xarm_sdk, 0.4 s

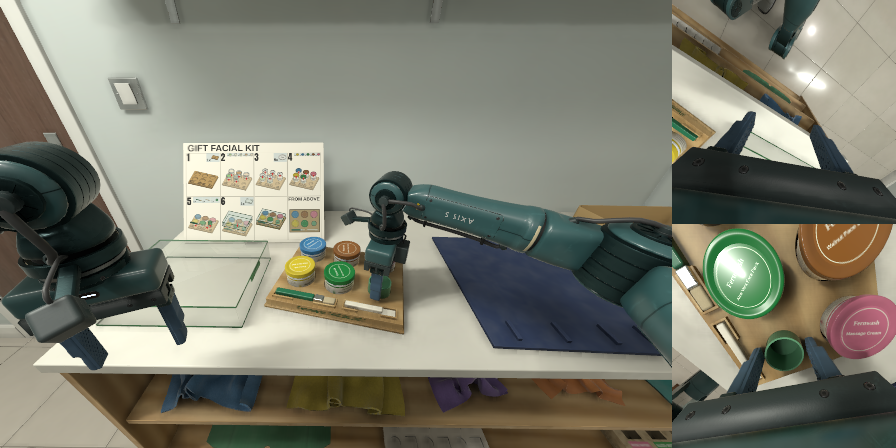R 495 -88 42, 1 0 -100, 92 -39 1, 58. L 298 249 124, 0 1 -100, -38 92 1, 77. Base. Camera 120 1 399, 87 1 -49, 1 -100 0
right.set_servo_cartesian([494.9, -88.5, 41.7, 179.5, -0.3, 67.1])
right.set_gripper_position(447)
left.set_servo_cartesian([298.1, 249.2, 124.1, 179.5, -0.1, -157.6])
left.set_gripper_position(591)
base.move(0.0, 0.0, 0.0)

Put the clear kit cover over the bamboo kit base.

right.set_servo_cartesian([494.9, -88.4, 62.8, 179.5, -0.3, 66.2])
right.set_gripper_position(617)
left.set_servo_cartesian([311.9, 261.3, 122.2, 179.5, -0.1, -149.6])
left.set_gripper_position(614)
base.move(0.2, -0.2, 0.0)
